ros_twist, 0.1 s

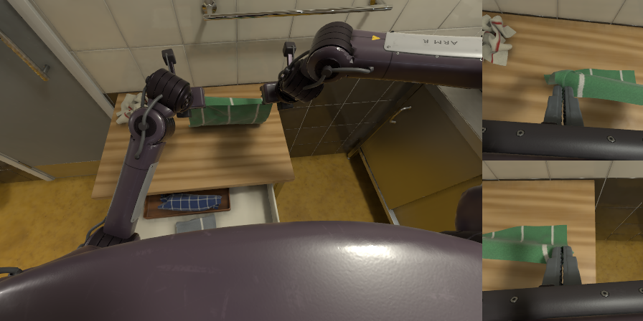R 566 -152 340, 61 9 -79, 12 -99 -2, 2. L 565 98 342, 61 0 -79, 0 -100 0, 2. Base. Camera 120 -8 786, 47 -5 -88, -11 -99 0

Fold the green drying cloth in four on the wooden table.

right_twist: {linear: {x: -0.056, y: 0.022, z: 0.107}, angular: {x: 0.00, y: -0.16, z: -0.08}}
right_gripper: {position: 0.003}
left_twist: {linear: {x: -0.052, y: 0.021, z: 0.104}, angular: {x: -0.07, y: -0.14, z: 0.08}}
left_gripper: {position: 0.003}
cmd_vel: {linear: {x: 0.000, y: 0.000}, angular: {z: 0.00}}
